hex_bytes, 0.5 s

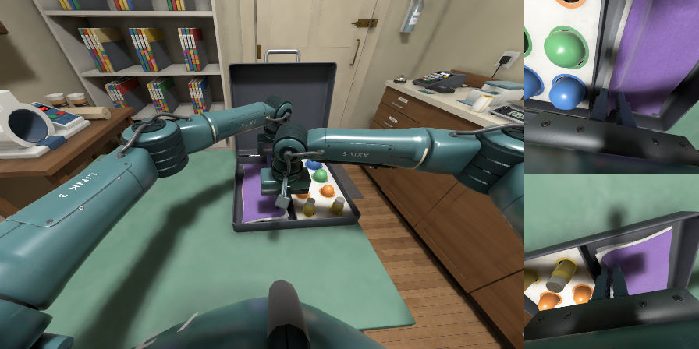R 51 376 320, -2 99 13, -100 -1 -6, 7. L 40 377 497, -1 99 13, -100 0 -7, 16. Base. Head 6 40. Camera 416, 0 65 76, 100 0 0

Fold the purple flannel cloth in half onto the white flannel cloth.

7F380179F800800800DA37E97FE7B5800800800DA4800800800800800
